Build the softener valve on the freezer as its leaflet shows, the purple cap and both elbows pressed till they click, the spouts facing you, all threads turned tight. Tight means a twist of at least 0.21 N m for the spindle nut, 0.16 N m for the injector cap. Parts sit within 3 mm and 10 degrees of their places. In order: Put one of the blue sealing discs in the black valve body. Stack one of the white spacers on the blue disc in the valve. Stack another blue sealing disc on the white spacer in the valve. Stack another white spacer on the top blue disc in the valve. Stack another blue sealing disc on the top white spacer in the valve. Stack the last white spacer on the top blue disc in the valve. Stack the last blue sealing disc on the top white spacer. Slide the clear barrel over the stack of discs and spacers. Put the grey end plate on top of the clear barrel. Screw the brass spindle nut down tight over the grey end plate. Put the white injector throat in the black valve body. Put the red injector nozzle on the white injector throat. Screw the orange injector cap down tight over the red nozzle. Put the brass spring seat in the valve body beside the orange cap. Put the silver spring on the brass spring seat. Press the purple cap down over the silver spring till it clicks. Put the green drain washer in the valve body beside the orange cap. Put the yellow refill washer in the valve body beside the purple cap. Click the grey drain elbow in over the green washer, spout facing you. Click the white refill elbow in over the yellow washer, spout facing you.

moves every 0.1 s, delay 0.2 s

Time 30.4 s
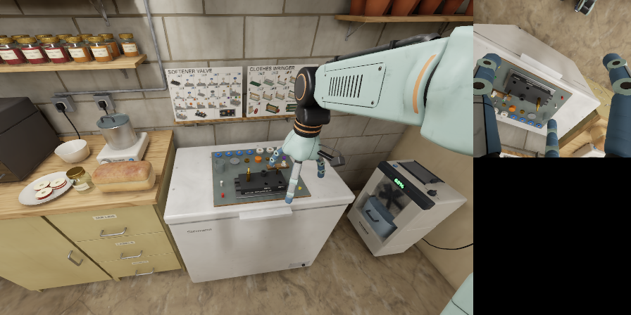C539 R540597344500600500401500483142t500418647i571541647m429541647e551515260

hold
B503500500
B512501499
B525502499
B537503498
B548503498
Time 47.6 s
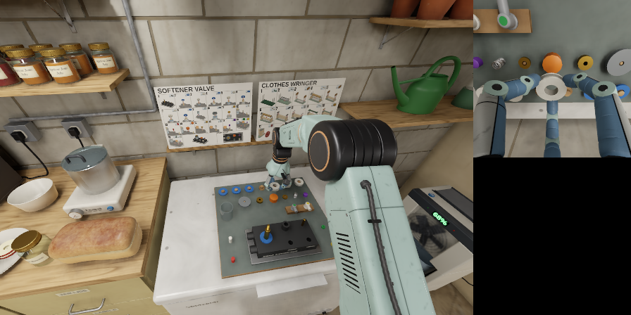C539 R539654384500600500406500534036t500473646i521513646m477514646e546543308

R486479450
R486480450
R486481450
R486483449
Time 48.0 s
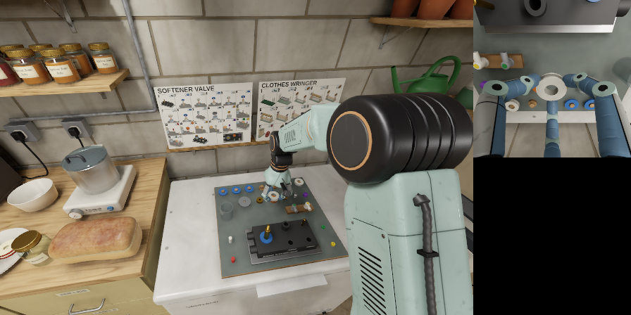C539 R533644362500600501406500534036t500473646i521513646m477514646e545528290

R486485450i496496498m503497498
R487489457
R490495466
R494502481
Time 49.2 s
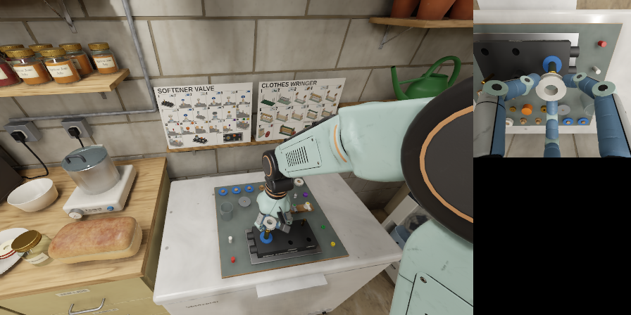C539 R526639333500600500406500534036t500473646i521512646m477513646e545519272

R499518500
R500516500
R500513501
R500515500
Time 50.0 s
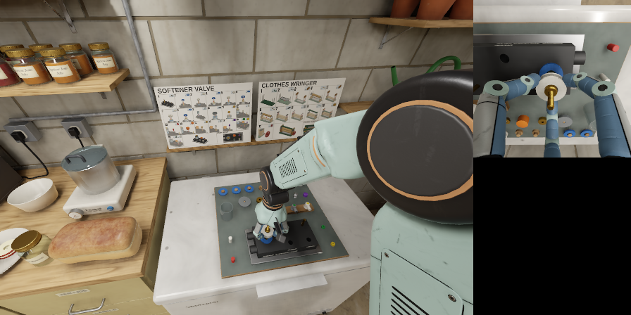C539 R526653333500600499406500534036t500473647i522512647m477513645e542524282

R500509500
R500504500
hold
R500500500
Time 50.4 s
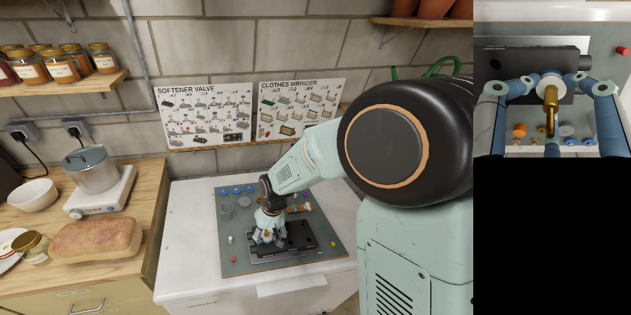C539 R526659333500600499406500534036t500473647i522512647m477513645e541525285

hold
Rt500504499i497497499m502498500
Rt500501500i499499500m501499500
R500499500t500499500i501501500m499500500
R500498500t500497500i503502500m497501500
R500497501t500495500i505502500m496503500
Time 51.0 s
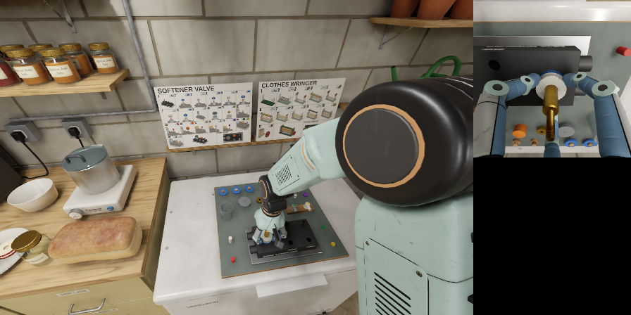C539 R526659333500600500406500534037t500473647i522512647m476514646e541525285

R499492504t500492500i508505500m492505500
R498487511t500494500m496503501
R496486525
R494490538
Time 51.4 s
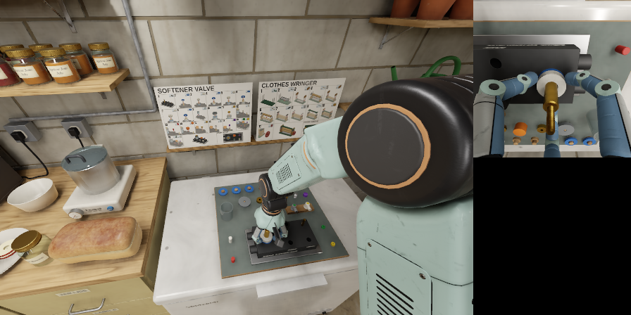C539 R526656335500600500406500534051t500466647i528516647m471517646e542525284

R492494548
R492496552
R492498552
R491500552m499500500
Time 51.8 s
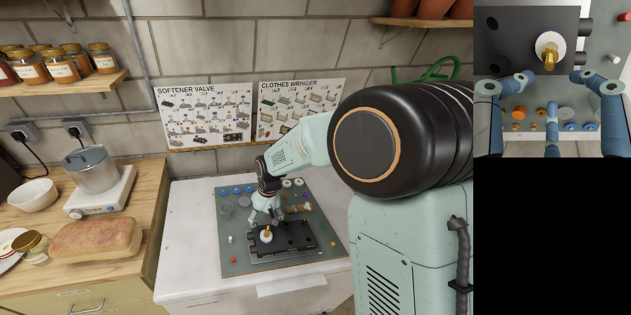C539 R522652352500600499406500534055t500464647i531518647m470518647e540531293

R491502552
R491503552
R492505552
R492508551
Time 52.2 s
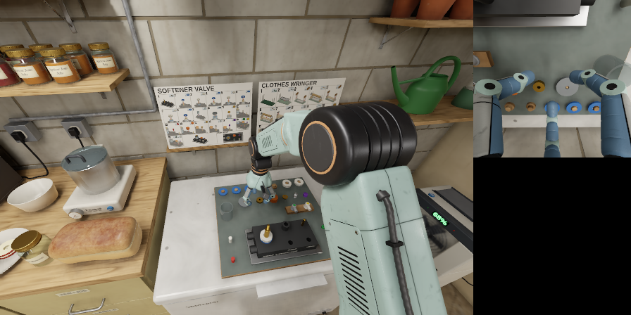C539 R518653374500600499406501534056t500464647i531518647m469518647e537543307

R492513547
R493517540
R496518527
R498515512
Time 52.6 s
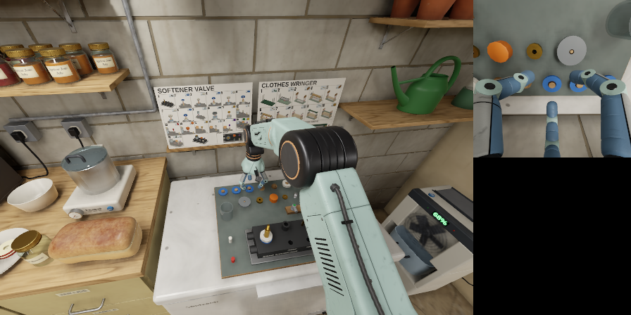C539 R514657395500600499406501534056t500464647i531518647m469518647e534562320

R499508503
R500503500
hold
hold
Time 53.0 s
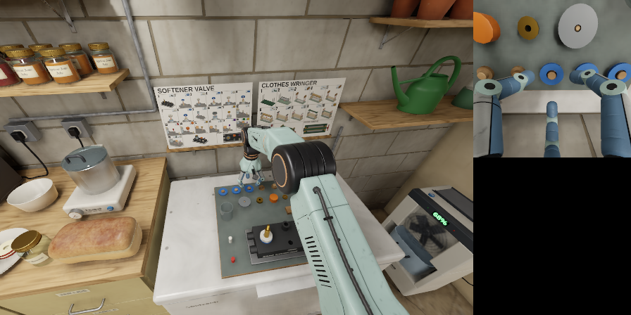C539 R513662400500600499406500534056t500464647i531518647m469518647e533567322

R500506500
R501512500
R501518500
R500521500
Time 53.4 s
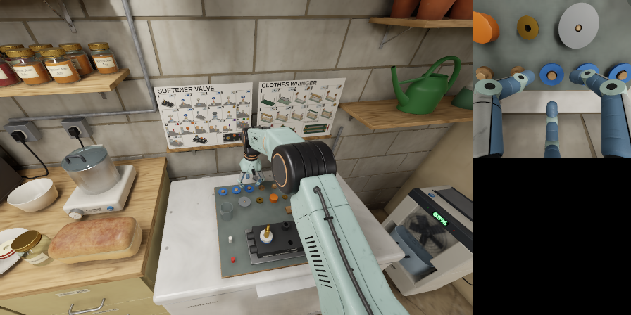C539 R513664400500600499406500534056t500464647i531518647m469518647e533568323

R500517500
R500511500
R500505500
hold
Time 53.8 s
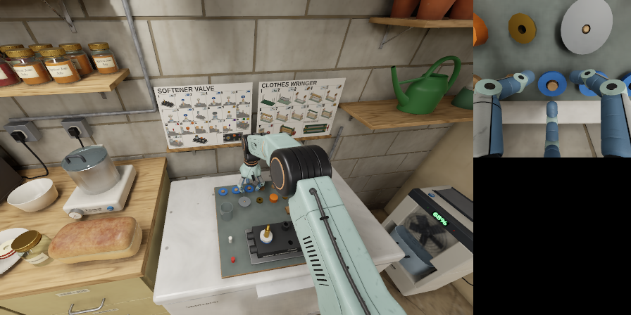C539 R513672400500600499406500534056t500464647i531518647m469518647e533572324

hold
Rt500506500i495497500m505497500
hold
Rt500506500i495497500m505497500
Rt500506500i495497500m505497500
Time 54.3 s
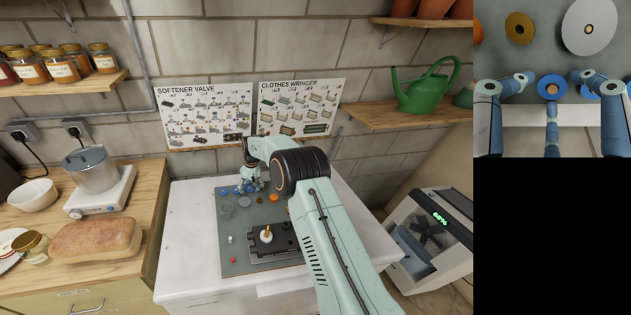C539 R513672400500600500406500534050t500467647i529517647m471517647e533572324

Rt500506500i495497500m505497500
Rt500506500i495497500m505497500
Rt500503499i497498499m503498499
Rt500505498i493496497m507496497
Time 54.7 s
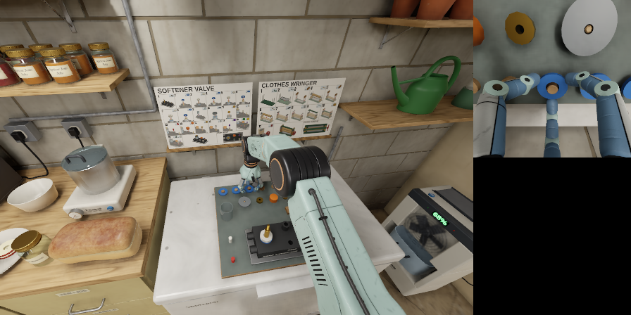C539 R513672400500600500406500534039t500474648i524514648m476514648e533572324

R500500500
R500497500t500505498
R500492499
R500486497
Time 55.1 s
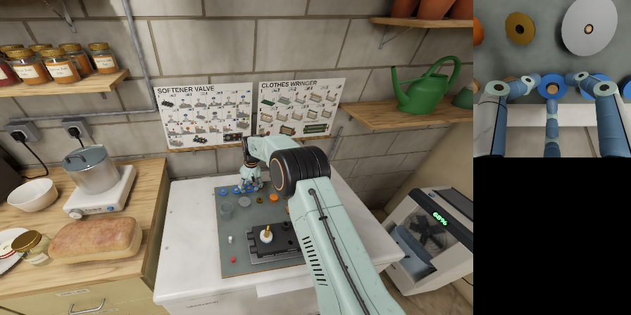C539 R513672400500600500406500534038t500474647i524514647m477513647e533572324

R501481493
R503477481
R506475468
R507474459
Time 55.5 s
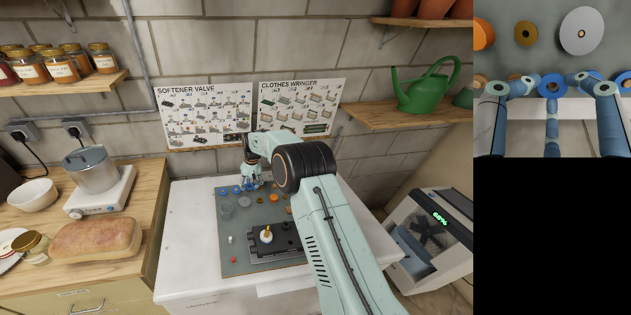C539 R514664396500600500406500534038t500474647i524514647m477513647e534563320

R508475456
R508476454
R508478454
R507478453
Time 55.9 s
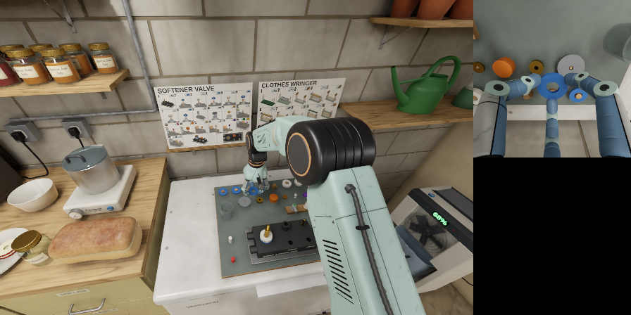C539 R518653378500600500406500534038t500474647i524514647m477513647e537543307

R507479452
R508480453
R508481452
R508482451
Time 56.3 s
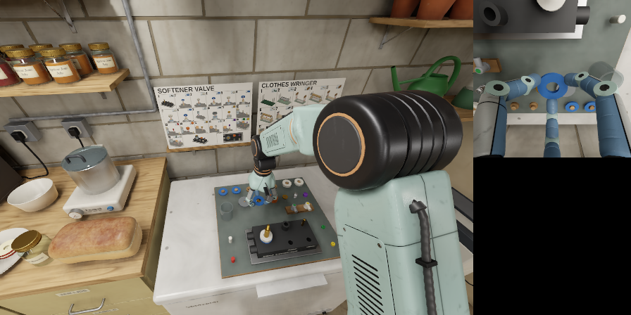C539 R522644357500600501406500534038t500474647i524514647m477513647e541529290

R508485453
R507490461
R505496471
R502503484
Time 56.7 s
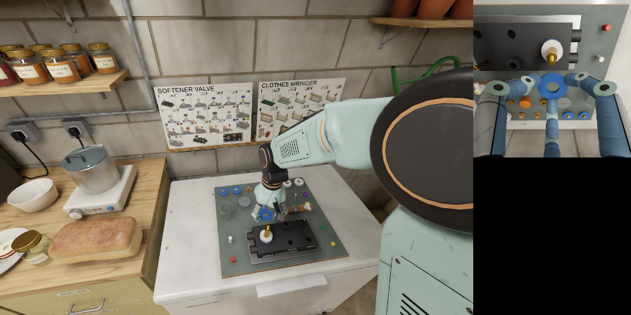C539 R525638338500600500406500534038t500474647i524514647m477513647e545519274

R501507494
R500505500
hold
hold
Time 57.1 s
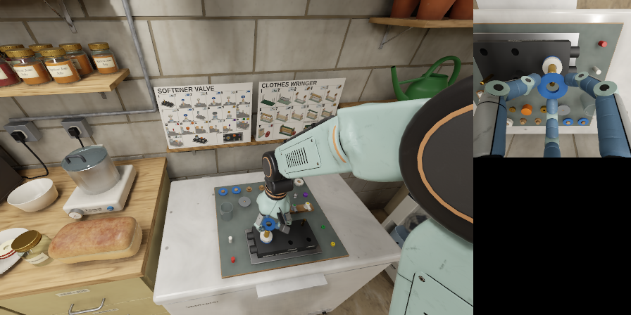C539 R526640333500600500406500534038t500474647i524514647m477513647e545519271

hold
R500507500
R501513501
R501517501
R500518501
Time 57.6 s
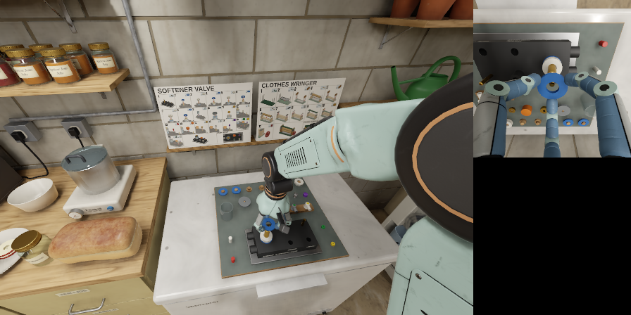C539 R526642334500600499406500534038t500474647i524514647m477513647e545520274

R500516500
R500514500501500500500
R500517500
R500520500
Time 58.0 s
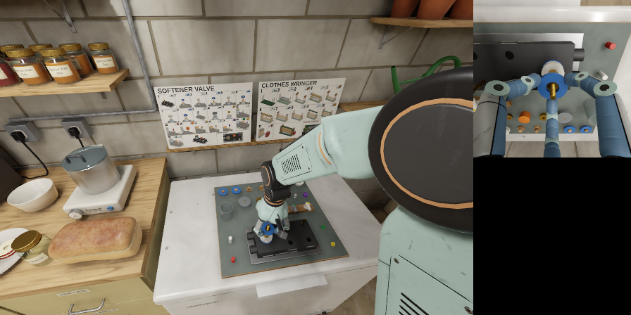C539 R526649334500600499406500534038t500474647i524514647m477513647e544522278

R500517500
R500511500
R500506500
Ri494496497m506498498
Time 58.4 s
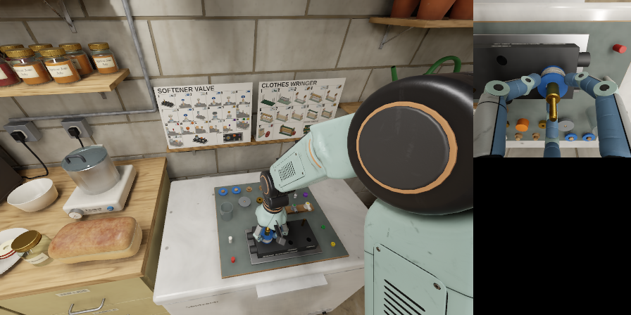C539 R526656334500600500406500534038t500474647i524514647m477513647e542524283

hold
hold
Rt500502499i497498499m503498499
R500499500t500499500i500500501m500499500
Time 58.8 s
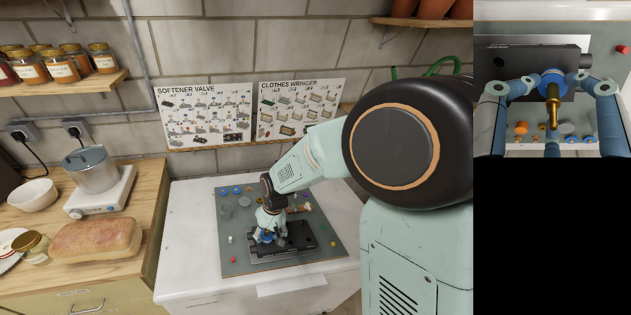C539 R526657334500600500406500534038t500474647i524514646m477514647e542524283

R500498500t500498500i502501500m498501500
R500496500t500496500i503502500m496502500
R500485501t500491500i507505500m492504500
R501472502i505503500m494503500
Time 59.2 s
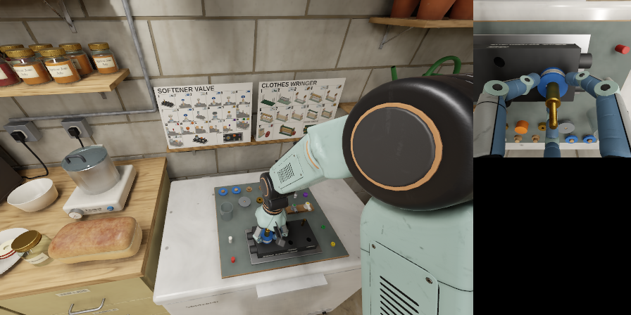C539 R526656334500600500406500534041t500472647i526514647m475514647e542524283

R505461508t500496500
R509457517
R514463530
R519474540
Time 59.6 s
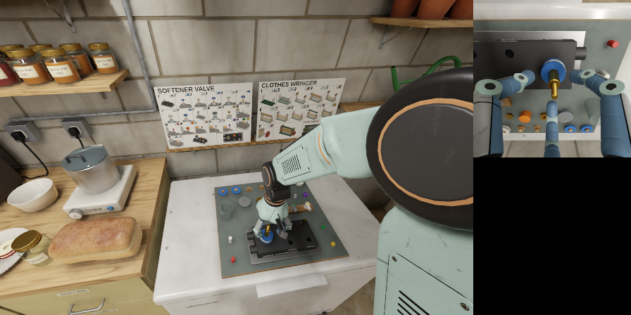C539 R528643337500600500406500534055t500464647i531518647m469518647e545520275

R522488546
R523497549
R524505550
R524511549
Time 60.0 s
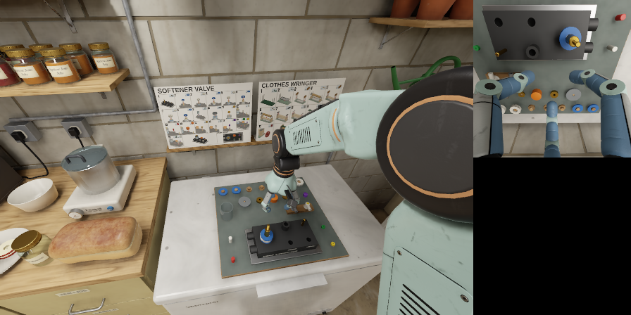C539 R535634354500600500406500534055t500464647i531518647m469518647e547524284

R523515547
R523518547
R521521546
R521523545
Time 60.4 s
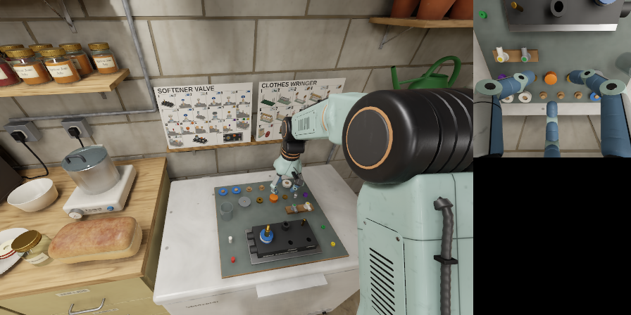C539 R545638375500600499406500534055t500464647i531518647m469518647e550536301

R521525544
R520527543
R519529541
R516529536
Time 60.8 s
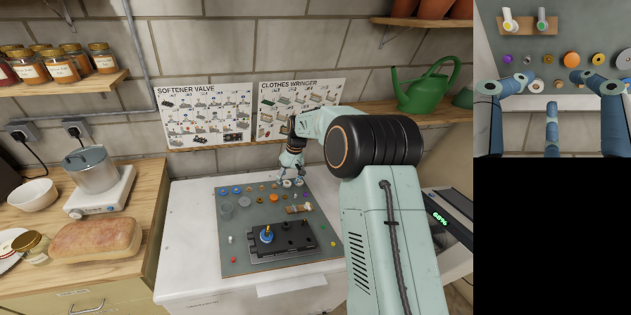C539 R554648395500600499406500534055t500464647i531518647m469518647e554554317

R510525524
R505520513
R502511505
hold
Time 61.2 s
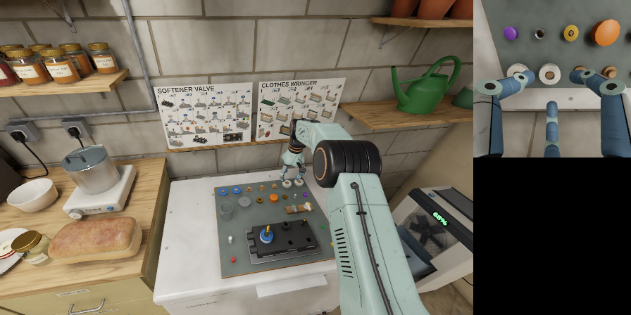C539 R560660408500600499406500534055t500464647i531518647m469518647e556570326

hold
hold
R499506499
R499513499
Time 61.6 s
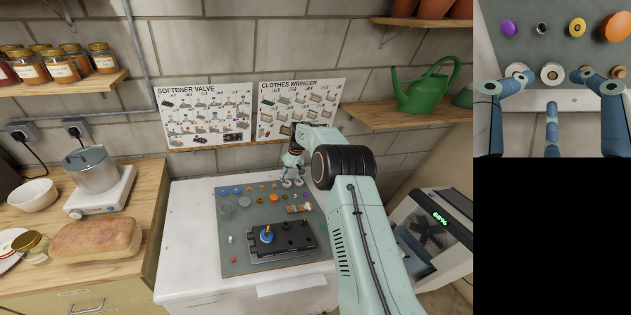C539 R560661409500600500406500534055t500464647i531518647m469518647e556571326

R499519499
R500520500
R500517500
R500510500
